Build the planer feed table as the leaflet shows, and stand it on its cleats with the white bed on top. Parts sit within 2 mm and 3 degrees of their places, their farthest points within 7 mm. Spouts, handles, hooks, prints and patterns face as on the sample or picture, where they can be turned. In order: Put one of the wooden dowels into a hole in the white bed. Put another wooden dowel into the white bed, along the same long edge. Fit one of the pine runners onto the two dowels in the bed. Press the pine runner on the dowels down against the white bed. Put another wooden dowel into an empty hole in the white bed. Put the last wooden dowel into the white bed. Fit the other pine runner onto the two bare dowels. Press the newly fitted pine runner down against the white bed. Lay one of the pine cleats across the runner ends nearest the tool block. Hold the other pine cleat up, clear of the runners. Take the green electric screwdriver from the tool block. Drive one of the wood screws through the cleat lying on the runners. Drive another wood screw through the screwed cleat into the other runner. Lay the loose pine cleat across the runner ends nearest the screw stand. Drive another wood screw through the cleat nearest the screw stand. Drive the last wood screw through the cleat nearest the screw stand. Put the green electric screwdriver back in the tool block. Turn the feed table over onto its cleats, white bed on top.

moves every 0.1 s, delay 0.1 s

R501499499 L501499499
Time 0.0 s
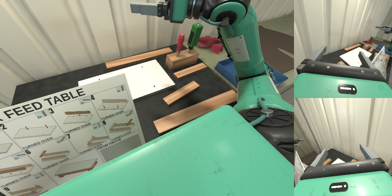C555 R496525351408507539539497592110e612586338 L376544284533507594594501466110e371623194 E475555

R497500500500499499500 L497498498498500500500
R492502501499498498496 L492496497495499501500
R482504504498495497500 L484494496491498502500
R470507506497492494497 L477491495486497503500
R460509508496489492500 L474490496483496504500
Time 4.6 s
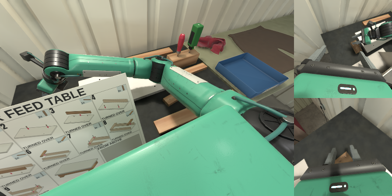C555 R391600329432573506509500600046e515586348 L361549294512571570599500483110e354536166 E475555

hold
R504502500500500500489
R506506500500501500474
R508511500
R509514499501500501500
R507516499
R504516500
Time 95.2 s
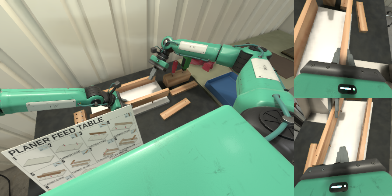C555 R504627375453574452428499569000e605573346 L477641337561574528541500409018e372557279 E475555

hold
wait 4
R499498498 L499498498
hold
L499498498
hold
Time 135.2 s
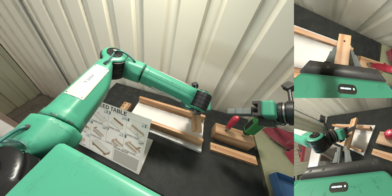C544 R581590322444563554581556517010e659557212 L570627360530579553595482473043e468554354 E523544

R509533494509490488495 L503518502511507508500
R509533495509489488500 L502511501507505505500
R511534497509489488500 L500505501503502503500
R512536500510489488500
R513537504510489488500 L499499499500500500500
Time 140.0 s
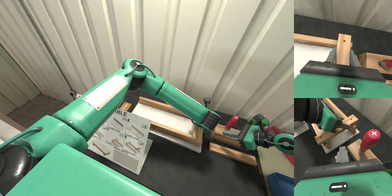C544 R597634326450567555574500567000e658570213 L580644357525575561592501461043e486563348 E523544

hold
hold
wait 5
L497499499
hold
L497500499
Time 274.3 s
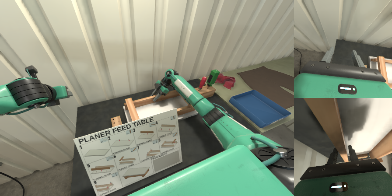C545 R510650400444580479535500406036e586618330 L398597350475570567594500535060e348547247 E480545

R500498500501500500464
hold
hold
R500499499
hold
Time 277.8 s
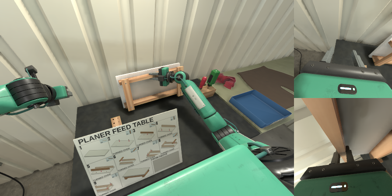C545 R505610413417525550511595471019e595630313 L398597350475570567594500535060e348547246 E480545

R509497474516501505500
R509500471516500505500
R509502470517499505500
R508504472516500504500
R508505476514501504500
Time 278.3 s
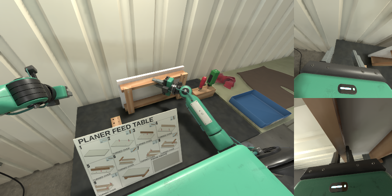C545 R510612400415500553499600500019e599639294 L398597350475570567594500535060e348547246 E480545

R505505482510501502500
R502504490506501501500
R500502495
hold
hold
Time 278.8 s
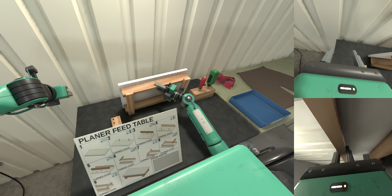C545 R512613394416489553495599512019e596646284 L398597351475570567594500535060e348547247 E480545

hold
hold
R500498499500500500500
hold
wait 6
R500499499500500500521
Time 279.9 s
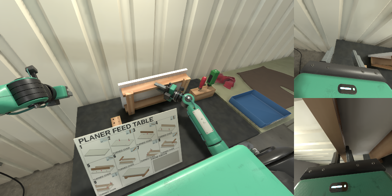C545 R512613394416489553495599512019e596646284 L398597351475570567594500535060e348547247 E480545

hold
hold
hold
R501500498
R502501493501500499500
R505503485
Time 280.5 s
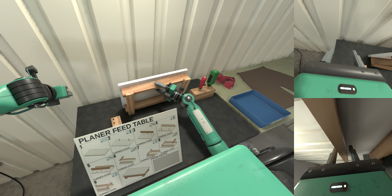C545 R512613394416489553495599512040e596646284 L398597351475570567594500535060e348547247 E480545

R510503475499500500500
R514501468497500500500
R514497472493500498500
R512493482488499497500
R510490492485499496500e537473514
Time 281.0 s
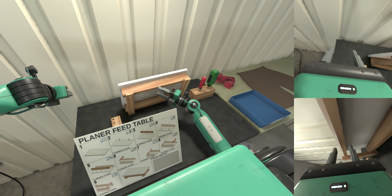C545 R518614382416494553497600507040e606644274 L398597351475570567594500535060e348547247 E480545

R507489499483499494500e532471522
R506487502482499494500
R506487502482499494500
R506487501482499494500
R506487502483499494500
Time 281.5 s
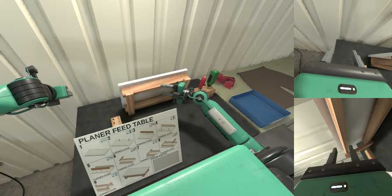C545 R522609381415519550507597476040e622629284 L398597351475570567594500535060e348547247 E480545

R506488504483499494500
R506489505482499494500
R505489506482499495500
R505489508482499495500
R505490510482499494500
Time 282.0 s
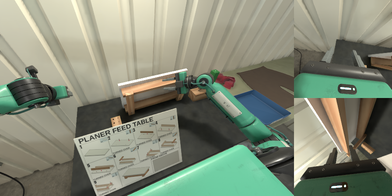C545 R524603384418543538518582446040e627616299 L398597351475570567594500535060e348547247 E480545

R504491512483499494503
R504492513483499494500
R504492515482499494500
R503493518483499494500
R503494521483499494503
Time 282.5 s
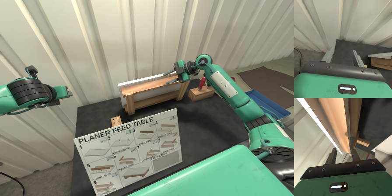C545 R527599391423562518527556422043e621606315 L398597351475570567594500535060e348547247 E480545

R503494523482499494500
R502494524483500494500
R502495525484500494500
R502496523485499494500
R501497515489499496500
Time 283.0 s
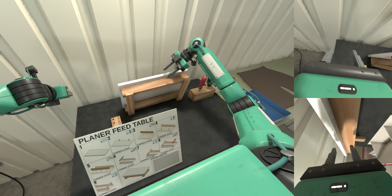C545 R528597405431572494534525409046e606597333 L398597350475570567594500535060e348547247 E480545

R500497508494500498500
hold
hold
R500499499500500500500
hold
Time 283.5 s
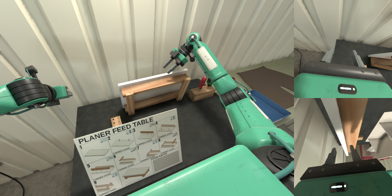C545 R529596409434574485535513407046e600592338 L398597350475570567594500535060e348547247 E480545

hold
hold
hold
hold
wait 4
R496503497500500500494
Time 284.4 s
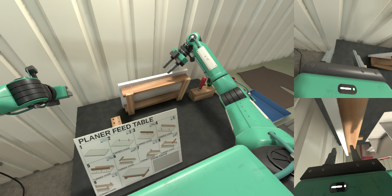C545 R529596410434573485535513407046e599592339 L398597350475570567594500535060e348547247 E480545

R492508495501499499490
R487513494
R485516494
R484518494
R484516495
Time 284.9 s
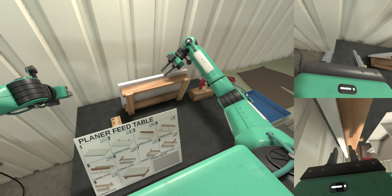C545 R524601408435574485536513408036e598595338 L398597350475570567594500535060e348547247 E480545

R488512496
R493507497
R497503498
hold
hold
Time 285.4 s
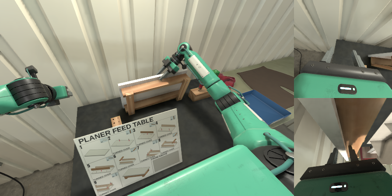C545 R518608407435574485536513408036e596598337 L398597350475570567594500535060e348547247 E480545

R501498499500499500464
hold
R500499499500500500500
hold
hold
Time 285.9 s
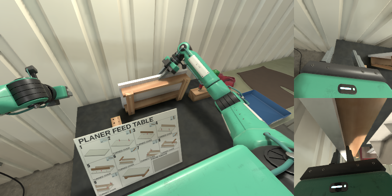C545 R518608407435574485537513408019e596598338 L398597350475570567594500535060e348547247 E480545

hold
R502498494502500501500
R504497488506500502500e511510490
R508496478510500504500
R511495471514500505500
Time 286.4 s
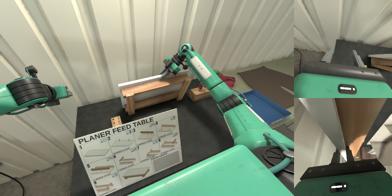C545 R520607403433573488536519409019e599600335 L398597350475570567594500535060e348547246 E480545

R512497466516500506500
R513498466516500506500
R512501467515499506500
R512503467515499506500e534507460
R512505467515499506500e531506458
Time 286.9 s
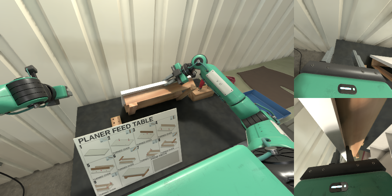C545 R526606387425565510532549419019e620605317 L398596351475570567594500535060e348547247 E480545

R511507467515499505500e529505456
R511509468515499505500e525505455
R510511468515499505500e520509453
R510513469515499505500e512515451
R509515469515499505500
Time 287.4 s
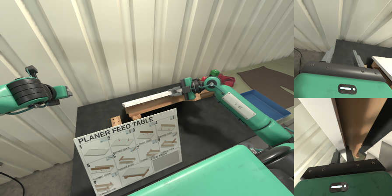C545 R533611371418550527524574438019e635609291 L398597351475570567594500535060e348547247 E480545

R509517471515499505500
R508518472514499505500
R508520473514499505500
R507521475514499505500
R505521479513499504500
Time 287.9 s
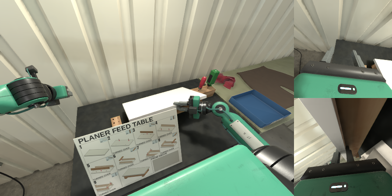C545 R539622356413529539514592463019e632624258 L398597351475570567594500535060e348547247 E480545

R502521486513500504500
R496522500513500504500
R492524513513500504500
R492523517512501503500
R495521513510503503500
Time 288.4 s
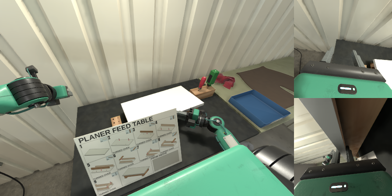C545 R538635356409508541504599489019e615639243 L398597351475570567594500535060e348547248 E480545

R498516505507503501500
R500510500504503500500
R500506499502503499500
R500503500501503499500
R500503500
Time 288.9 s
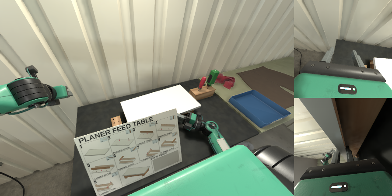C545 R538642357410499543499600500019e604646242 L398597351475570567594500535060e348547248 E480545

hold
hold
R500499500500500500500
hold
hold
hold
R500499499
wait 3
R500499499500500500515
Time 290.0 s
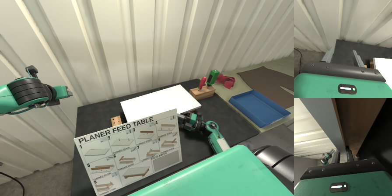C545 R538642357410499543499600500019e604646242 L398597351475570567594500535060e348547248 E480545

hold
hold
R503500498
R507502496500501499500
R514501493
